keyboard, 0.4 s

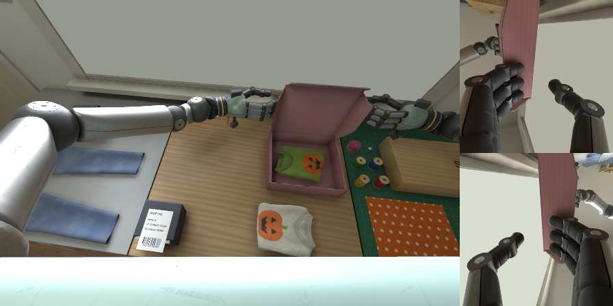R 437 472 479, -90 6 43, -44 -1 -90, 35, tips 0 -27 144, 23 26 146, 0 26 146, -23 26 147. L 127 476 509, 97 5 24, -24 3 97, 35, tips 0 27 145, 23 -25 146, 0 -25 147, -23 -25 146. Base. Head 0 57. Camera 703, 0 84 54, 100 0 0

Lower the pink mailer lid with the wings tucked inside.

R> a10 s8 i2 q3 j1 L> d9 s10 i2 e2 l2
